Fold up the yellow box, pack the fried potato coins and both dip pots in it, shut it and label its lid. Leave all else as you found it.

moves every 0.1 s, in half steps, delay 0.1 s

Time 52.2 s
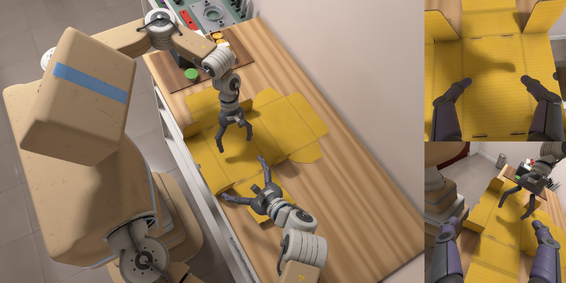C564 R537699317456554571568469566126t500425645i500575645e540660217 L537723357522587455410500455091t500555647i500448647e473653415

R483528511504514522500t500498500i500499501 L497512499t500490501i500524499
R486530511504514522500t500501501 L496512500t500498499i500500499
R485530514506516522500t500508502i500485504 L496512502i500494500
R485530514506516522500t500519505i500469506 L496512502t500502499e503502496
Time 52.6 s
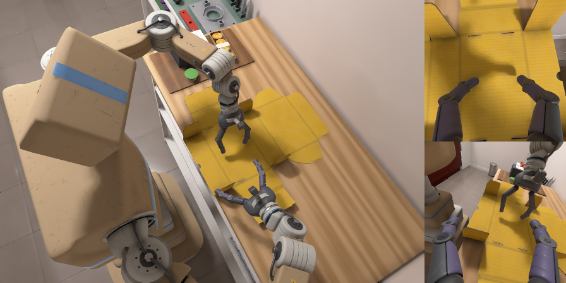C564 R535706320455545578579479558126t500425646i500573647e538665215 L537726357522587455410500455074t500549647i500459647e473655415

R487530515505516520500t500501500i500502499 L498512501
R489528514505514520500i500511497 L496510500
R491518509502510513500t500490497
L496500502
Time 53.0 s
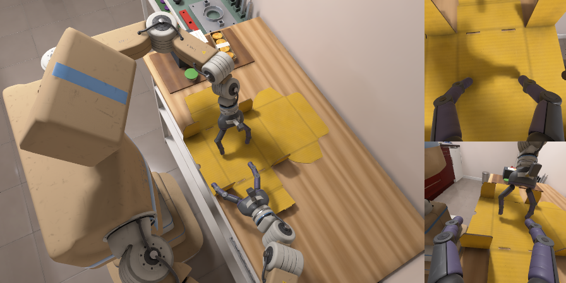C564 R533712323458535584587489548122t500429647i500568648e536671214 L537729357522587455410500455085t500551646i500450647e474656414

hold
hold
R496516502e507502510 L497506499499498498500
R499536503 L498512501
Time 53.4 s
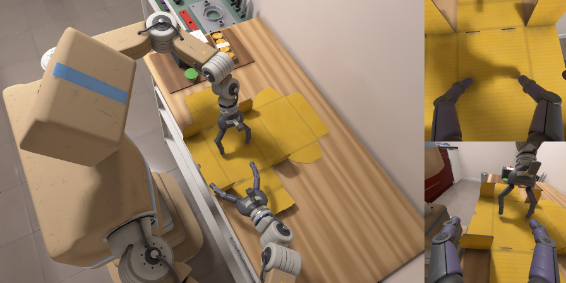C564 R533712323459535584587490547126t500426646i500572647e536672213 L537729357522587455410500455085t500551646i500450647e474656415

R500546504502500499500 L499516503
R500542504 L499516503
R510520506504498500500
R521498512506498499500t500502501 L496514502
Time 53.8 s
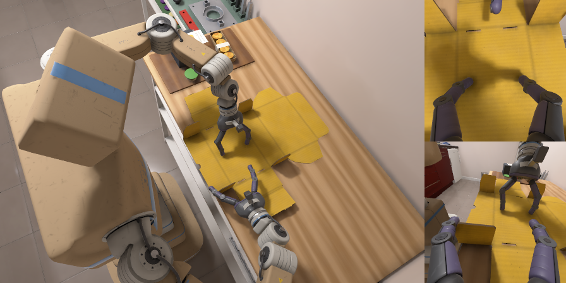C564 R532720324458535584587489548126t500425645i500572647e537674216 L537730357524586455411501455084t500552646i500451646e473658415

R530480516509500500500t500505502
R532470520514500502500t500507503 L496514502
R536466523519500502500t500509504
R538468524519498502500t500510504
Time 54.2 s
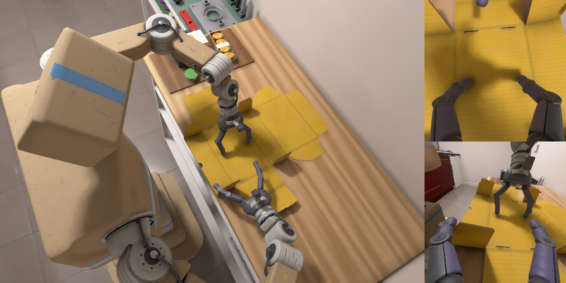C564 R538717326456527586587489548126t500421644i500572647e538676219 L538730357524586455411500454085t500549646i500448646e473658415

R546472526521498501500t500511505 Lt500502501
R553478530521498501500t500512505 Lt500503500i500502501
R555490531518500500500t500513505
R559498534517500498500 Lt500504500i500503501
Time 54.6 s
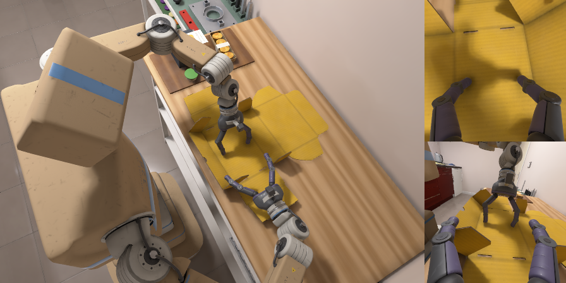C564 R545712330454516587586486548126t500424645i500572647e541678225 L537730357524586455411500454085t500549646i500448646e473658415

R556510533516500497500t500509503
R548518530513498496500t500505501
R528514517509500496500t500501500 Li500503501
R511506508t500497499 Lt500503501
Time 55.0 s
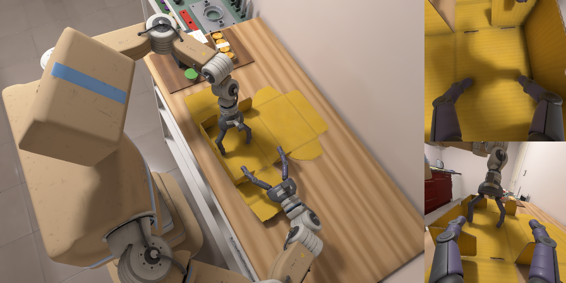C564 R557713337452507588586483548119t500436649i500572647e544682237 L538730358524586455411501454085t500550646i500449646e473658415

R512496507494502501500t500494498 Lt500503501
R522490514485502505500t500493498
R529486519481502507500t500494498 Lt500504500i500503501
R532488520478502506500t500495498
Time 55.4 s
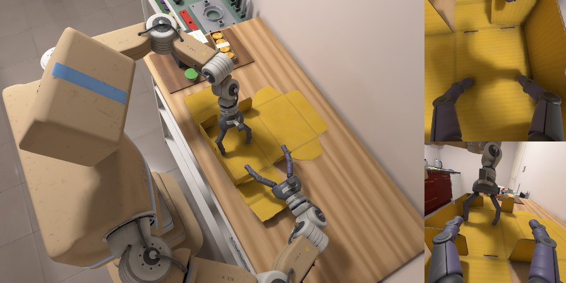C564 R561712339453511587587489548125t500430647i500572647e546681242 L538730358524586455411500454085t500550646i500449646e473658415

R542500526473502504500 Lt500504500
R548516530470502502500
R532528520471500501500t500500501 Lt500504500i500503501
R512538507475500503500t500500501
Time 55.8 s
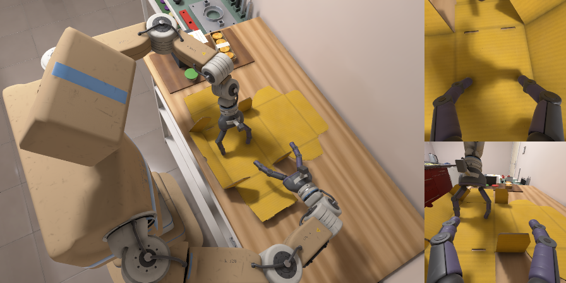C564 R570715344453526584587500549126t500426646i500572647e549674254 L538730358524586455411500454085t500551646i500449646e473658415

R497546499478500506500 Lt500504500
R493544499481500507500
R481524494486500507500 Li500503501
R469500486494500505500 Lt500505500
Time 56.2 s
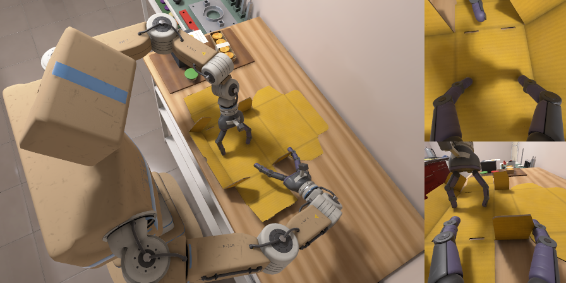C564 R571724344451535580587512548126t500426647i500573647e549674265 L538730358524586455411501454085t500551646i500449647e473658415

R467480483502500508500
R471472485507502510500t500501500i500497501
R470464488509502513500t500505501i500489504 Lt500501500
R463460484511502514500t500507503i500485506 Lt500499500i500499501
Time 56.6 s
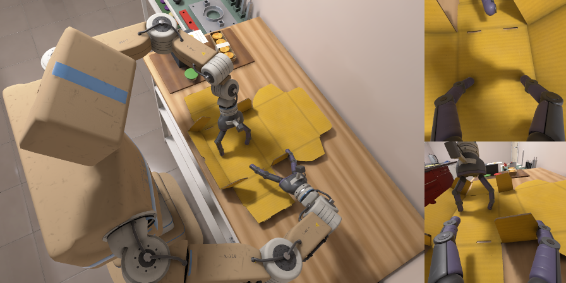C564 R566721342450532581587515547126t500427647i500580643e549673257 L538730357524586455411501455086t500555646i500453647e473658415

R456460479513502514500t500503501i500487505e489516432 Li500498501
R449464474515502513500t500494497i500495502 Lt500496501i500496501
R444472472517502512500t500488494i500501499 Lt500494501i500494501
R441480471517502512500t500487494i500502499 Lt500493501i500493501
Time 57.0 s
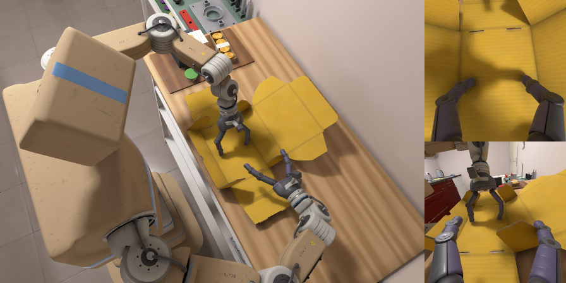C564 R558713338450520584586518547126t500428647i500581643e548676244 L537730357524586455411502455086t500557646i500455647e473658415

R441490471513502509500t500491495i500501499 Lt500493501i500493501
R440498469509502509500t500495497i500497501 Lt500492501i500492501
R440506469506502508500t500495496i500498500 Lt500491501i500491500
R446512471506502508500i500496501 Li500491500
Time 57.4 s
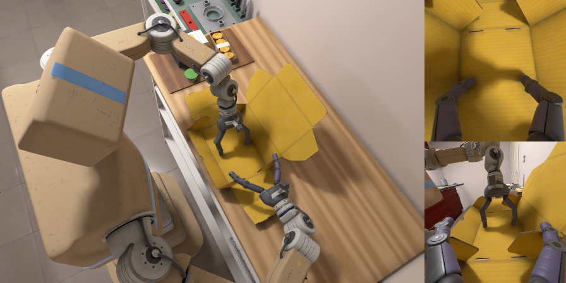C564 R547711332451510586586517548126t500417641i500588638e542682230 L537730357524586455410501455085t500555646i500453647e473658415

R464512482i500497501 Lt500491501i500491500
Rt500499500 Lt500491500i500491500
Ri500498501 Lt500491500i500490500
hold
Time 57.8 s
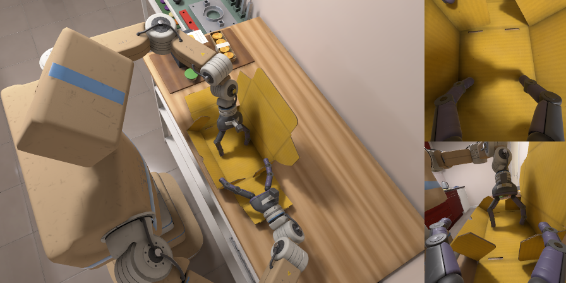C564 R542712329451507587586516547126t500413638i500586639e538685224 L537730357524586454410501455083t500552646i500452647e473658415

Li500489499
R496504500t500499500i500500501 Lt500493500
R495514498504500494500t500499499 Li500488499
R495524498510500484500
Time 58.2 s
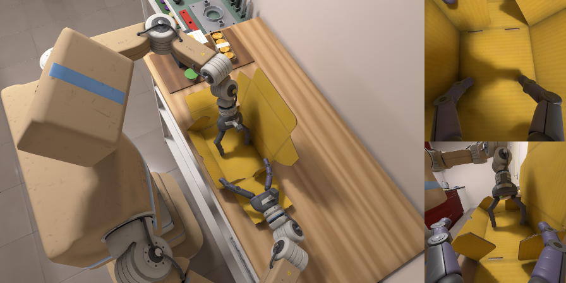C564 R542712329451507587587516548126t500413639i500586639e538685224 L537730357523586454410501455083t500551646i500451646e473658415

R495530498512500479500 Li500488500
R497528499510500480500t500502501i500499501
R500520500505500488500t500506503i500493503 Li500489500
R504512503501500497500t500512506i500483507 Lt500494501
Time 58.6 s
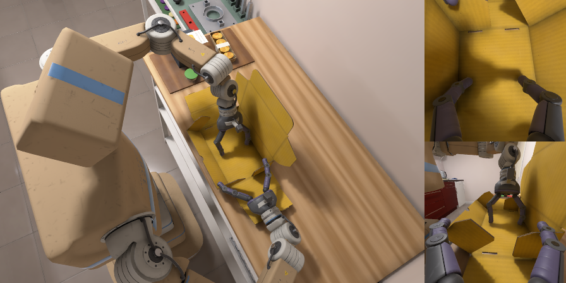C564 R541717328452506587587496549126t500413638i500584641e538686225 L537730357523586454411501455085t500550646i500449646e473658415

R507508505497502504500t500524510i500465510
R510506506495502504500t500535511i500449507 Lt500495501
R512506505497502504500t500530509i500461504
R512508505498502501500t500519505i500482501 Li500493500
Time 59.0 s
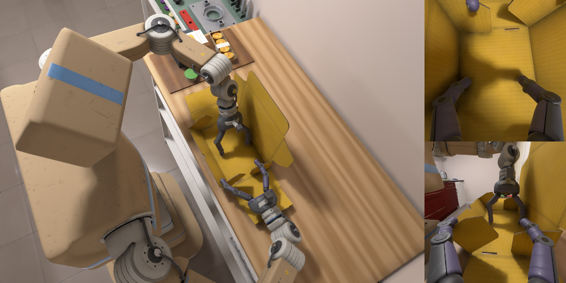C564 R542716329451506587587499549116t500423643i500556649e538686225 L537730357523586454411500455087t500550646i500447647e473658415

R511510504499502498500t500506502i500507501 Lt500496500i500496500
R511510504499502498500i500517499 Lt500494500i500507501
R511508504t500494499i500532496 Lt500490500i500515501
R511506504503500496500t500497499 Lt500486500i500520500
